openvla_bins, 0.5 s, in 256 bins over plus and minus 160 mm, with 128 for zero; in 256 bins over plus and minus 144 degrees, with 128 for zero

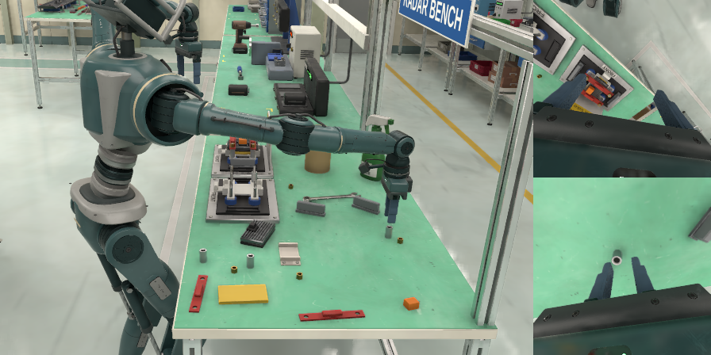R 340 104 1595, -3 92 39, -1 -39 92, 31. L -263 -341 1959, -3 92 39, -54 -34 77, 110. Base. Camera 1619, 3 -92 -39

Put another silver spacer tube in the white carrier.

128 152 132 128 128 128 72 128 128 128 128 128 128 255 128 128 128
